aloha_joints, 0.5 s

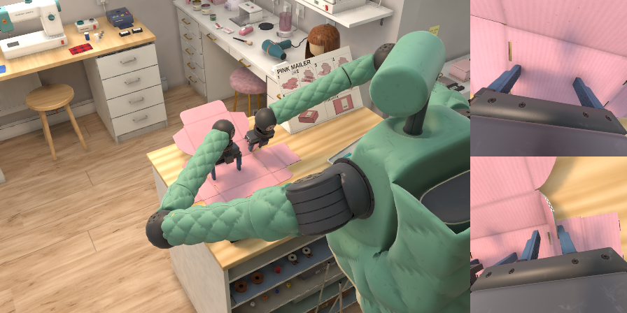R joints 88 26 -112 99 56 -63 86, 823 -13 53, 42 1 -91, 1 -100 0, 35. L joints 51 35 -62 96 59 -95 52, 781 149 15, 0 0 -100, 0 -100 0, 105. Torso joints 750. Base. Camera -520 751 1251, 70 -35 -63, -48 -88 -4
[0.887, 0.604, -1.088, 1.678, 1.024, -1.664, 0.908, 0.95, 1.528, 0.452, -1.960, 1.727, 0.985, -1.095, 1.502, 0.32, 0.750, 0.000, 0.000, 0.000]

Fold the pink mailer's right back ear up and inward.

[0.879, 0.602, -1.091, 1.671, 1.018, -1.654, 0.908, 0.95, 1.490, 0.498, -1.863, 1.687, 1.220, -0.967, 1.343, 0.32, 0.749, 0.000, 0.000, 0.000]
